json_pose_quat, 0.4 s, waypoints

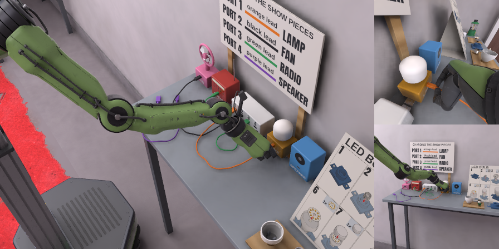R 559 -584 26, 48 3 -88, -1 -100 -3, 0, tips 14 37 106, 18 55 110, 7 44 63, -10 42 56. Base. Camera -79 -1203 1127, 34 58 -74, 81 -58 -8
{"arm": {"position": [0.559, -0.584, 0.026], "rotation": [0.015, -0.969, 0.009, -0.248], "gripper": 0.000, "thumb": [0.014, 0.037, 0.106], "index": [0.018, 0.055, 0.110], "middle": [0.007, 0.044, 0.063], "ring": [-0.010, 0.042, 0.056]}, "base": [0.000, 0.000, 0.000]}

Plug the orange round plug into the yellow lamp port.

{"arm": {"position": [0.549, -0.583, 0.040], "rotation": [0.004, -0.969, 0.015, -0.246], "gripper": 0.015, "thumb": [0.018, 0.026, 0.107], "index": [0.017, 0.067, 0.108], "middle": [0.006, 0.043, 0.073], "ring": [-0.010, 0.040, 0.066]}, "base": [0.000, 0.000, 0.002]}
